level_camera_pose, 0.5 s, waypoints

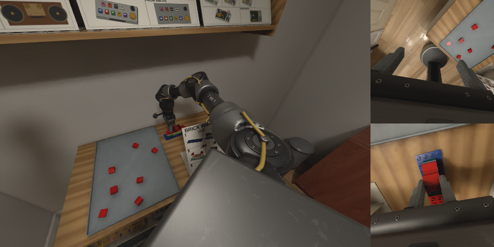R -112 617 645, 0 100 0, -46 0 89, 30. L -544 208 76, 0 100 0, 58 0 81, 110. Base. Head -54 41. Camera 692, 0 66 75, 100 0 0
R472654411500600500454500589030 L364552269500600500558500581110 B500500500 E500500

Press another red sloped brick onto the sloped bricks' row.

R472658411500600500454500589001 E501500
